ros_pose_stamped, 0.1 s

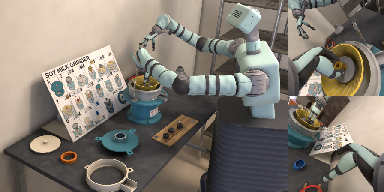R 632 -323 281, 12 12 -99, 70 70 17, 80, tips 13 -8 104, 18 84 106, 3 87 105. L 603 -24 205, 0 1 -100, 5 100 1, 26, tips 13 -19 104, 20 -56 105, 5 -57 105. Base. Camera 439 1610 978, 9 -88 -46, -99 -13 5
right_pose: {position: {x: 0.6317, y: -0.3232, z: 0.2813}, orientation: {x: 0.381, y: 0.921, z: 0.079, w: 0.034}}
right_gripper: {position: 0.0803}
right_thumb: {thumb_x: 0.0129, thumb_y: -0.0077, thumb_z: 0.1041}
right_index: {index_x: 0.0179, index_y: 0.0839, index_z: 0.1059}
right_middle: {middle_x: 0.0033, middle_y: 0.0865, middle_z: 0.1049}
left_pose: {position: {x: 0.6027, y: -0.0240, z: 0.2049}, orientation: {x: -0.023, y: -1.000, z: -0.005, w: 0.001}}
left_gripper: {position: 0.0256}
left_thumb: {thumb_x: 0.0132, thumb_y: -0.0185, thumb_z: 0.1045}
left_index: {index_x: 0.0200, index_y: -0.0565, index_z: 0.1048}
left_middle: {middle_x: 0.0046, middle_y: -0.0570, middle_z: 0.1048}
base: {forward: 0.0000, left: 0.0000, turn_left: 0.000}

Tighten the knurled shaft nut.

right_pose: {position: {x: 0.6313, y: -0.3224, z: 0.2820}, orientation: {x: 0.381, y: 0.921, z: 0.078, w: 0.034}}
right_gripper: {position: 0.0799}
right_thumb: {thumb_x: 0.0128, thumb_y: -0.0077, thumb_z: 0.1041}
right_index: {index_x: 0.0182, index_y: 0.0860, index_z: 0.1050}
right_middle: {middle_x: 0.0034, middle_y: 0.0866, middle_z: 0.1048}
left_pose: {position: {x: 0.6027, y: -0.0228, z: 0.2053}, orientation: {x: 0.219, y: -0.976, z: -0.002, w: -0.002}}
left_gripper: {position: 0.0277}
left_thumb: {thumb_x: 0.0131, thumb_y: -0.0178, thumb_z: 0.1045}
left_index: {index_x: 0.0199, index_y: -0.0579, index_z: 0.1048}
left_middle: {middle_x: 0.0046, middle_y: -0.0584, middle_z: 0.1047}
